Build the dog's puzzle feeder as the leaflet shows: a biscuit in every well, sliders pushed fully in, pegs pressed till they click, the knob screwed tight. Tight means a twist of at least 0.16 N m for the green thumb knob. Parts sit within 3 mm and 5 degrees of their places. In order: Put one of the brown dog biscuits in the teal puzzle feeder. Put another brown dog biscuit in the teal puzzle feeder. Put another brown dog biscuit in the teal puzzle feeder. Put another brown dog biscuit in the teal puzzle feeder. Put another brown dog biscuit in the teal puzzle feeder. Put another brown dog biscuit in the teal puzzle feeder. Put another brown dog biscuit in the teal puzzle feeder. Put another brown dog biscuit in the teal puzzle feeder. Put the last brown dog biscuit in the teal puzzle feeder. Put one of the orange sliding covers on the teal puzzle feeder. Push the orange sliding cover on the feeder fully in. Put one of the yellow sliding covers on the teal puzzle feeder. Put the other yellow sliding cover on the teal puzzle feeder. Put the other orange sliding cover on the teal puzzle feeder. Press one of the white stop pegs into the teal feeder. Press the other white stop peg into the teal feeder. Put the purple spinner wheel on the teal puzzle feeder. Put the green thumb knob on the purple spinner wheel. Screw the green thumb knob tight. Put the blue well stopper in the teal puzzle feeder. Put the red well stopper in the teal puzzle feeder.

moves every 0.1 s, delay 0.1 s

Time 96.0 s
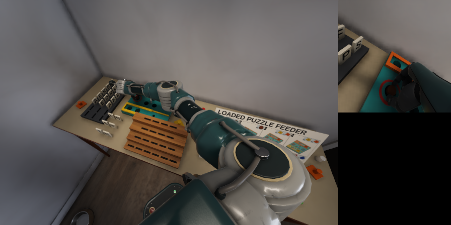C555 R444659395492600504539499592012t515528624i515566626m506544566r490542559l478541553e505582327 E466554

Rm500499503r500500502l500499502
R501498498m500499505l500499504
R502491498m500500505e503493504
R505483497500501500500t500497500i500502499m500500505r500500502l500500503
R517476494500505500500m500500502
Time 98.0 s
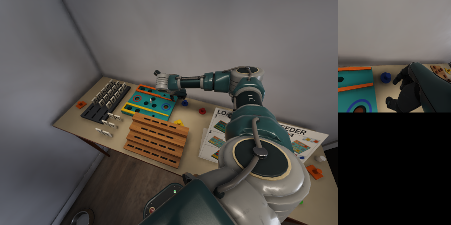C555 R516640375496600508586500550019t515523624i515571625m506543574r490540566l478539560e570569329 E465554

R553495483499512500500
R552496483499512500500
R552496484499512499500
R552495484498512499500
R552496483498512499500
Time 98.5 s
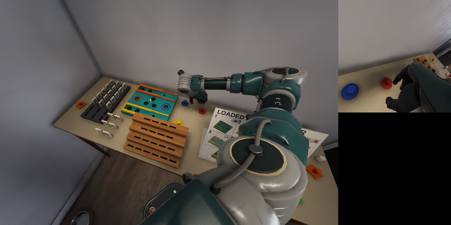C555 R545638367497600508596500530019t515523624i515571625m506543574r490540566l478539560e590562318 E466554

R552497482498511499500
R552497482497510500500
R552498481497510500500
R551499480498510499500
R551500480498509499500e517484475
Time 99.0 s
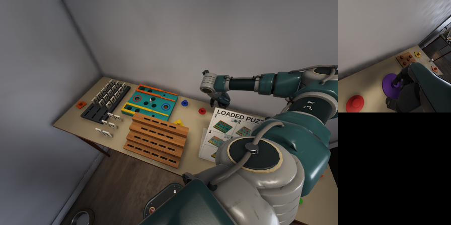C555 R571637359499600504599501511019t515523624i515571625m506543574r490540566l478539560e603551304 E466554

R551501479498510500500e515486474
R550503478498512501500
R550504476498513500500
R549505475497515500500
R547507474497517500500
